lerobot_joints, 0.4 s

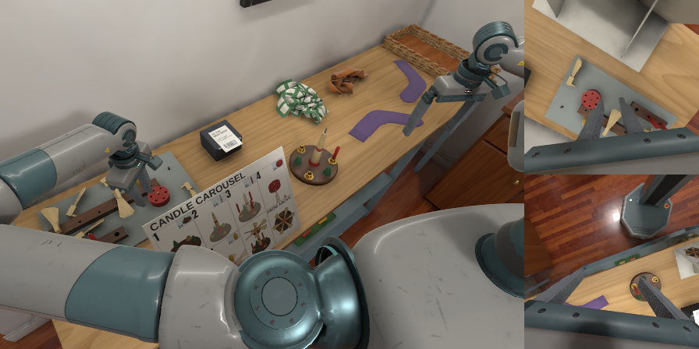R joints 94 61 -82 121 -83 99 -120, 501 -327 325, 0 0 -100, 0 100 0, 128. L joints 95 76 -112 111 -95 73 -77, 486 488 149, 0 -1 -100, -93 38 0, 36. Torso joints 814. Base. Camera -1 299 885, 57 -17 -80, -18 -98 9
{"right_j1.pos": 93.8, "right_j2.pos": 61.3, "right_j3.pos": -81.8, "right_j4.pos": 120.7, "right_j5.pos": -82.6, "right_j6.pos": 98.9, "right_j7.pos": -119.8, "right_grip.pos": 100, "left_j1.pos": 94.8, "left_j2.pos": 76.5, "left_j3.pos": -111.9, "left_j4.pos": 111.0, "left_j5.pos": -94.9, "left_j6.pos": 73.0, "left_j7.pos": -77.1, "left_grip.pos": 28, "t1.pos": 813.8, "forward.pos": 0.0, "left.pos": 0.0, "turn_left.pos": 0.0}

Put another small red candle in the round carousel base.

{"right_j1.pos": 93.7, "right_j2.pos": 61.2, "right_j3.pos": -81.9, "right_j4.pos": 120.6, "right_j5.pos": -82.7, "right_j6.pos": 98.9, "right_j7.pos": -119.9, "right_grip.pos": 100, "left_j1.pos": 94.2, "left_j2.pos": 89.8, "left_j3.pos": -110.6, "left_j4.pos": 104.7, "left_j5.pos": -94.2, "left_j6.pos": 74.1, "left_j7.pos": -96.7, "left_grip.pos": 28, "t1.pos": 814.6, "forward.pos": 0.0, "left.pos": 0.0, "turn_left.pos": 0.0}
